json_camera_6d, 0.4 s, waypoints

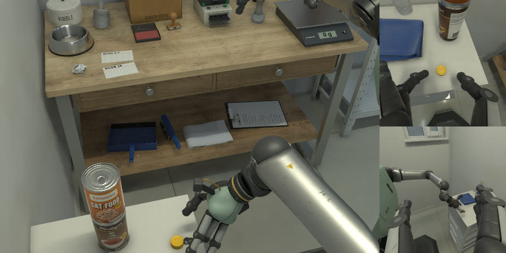R 180 -264 870, -9 80 -59, -100 -7 6, 126, tips 0 -75 145, 23 74 147, 0 74 147, -23 74 147. L -2 218 918, -68 57 46, -4 -66 75, 57, tips 0 38 145, 23 -102 129, 0 -37 147, -23 -102 129. Camera 846, 1 -74 -67
{"right": {"position": [0.180, -0.264, 0.870], "rotation": [-0.011, -0.595, -0.804, -0.996, -0.067, 0.063], "gripper": 0.126, "thumb": [0.000, -0.075, 0.145], "index": [0.023, 0.074, 0.147], "middle": [0.000, 0.074, 0.147], "ring": [-0.023, 0.074, 0.147]}, "left": {"position": [-0.002, 0.218, 0.918], "rotation": [-0.736, -0.487, -0.470, -0.043, -0.659, 0.751], "gripper": 0.057, "thumb": [0.000, 0.038, 0.145], "index": [0.023, -0.102, 0.129], "middle": [0.000, -0.037, 0.147], "ring": [-0.023, -0.102, 0.129]}}

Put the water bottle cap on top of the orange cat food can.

{"right": {"position": [0.180, -0.263, 0.870], "rotation": [-0.010, -0.594, -0.804, -0.996, -0.067, 0.062], "gripper": 0.126, "thumb": [0.000, -0.075, 0.145], "index": [0.023, 0.074, 0.147], "middle": [0.000, 0.074, 0.147], "ring": [-0.023, 0.074, 0.147]}, "left": {"position": [-0.008, 0.225, 0.922], "rotation": [-0.736, -0.487, -0.469, -0.043, -0.658, 0.751], "gripper": 0.050, "thumb": [0.000, 0.034, 0.145], "index": [0.023, -0.102, 0.129], "middle": [0.000, -0.032, 0.147], "ring": [-0.023, -0.102, 0.129]}}
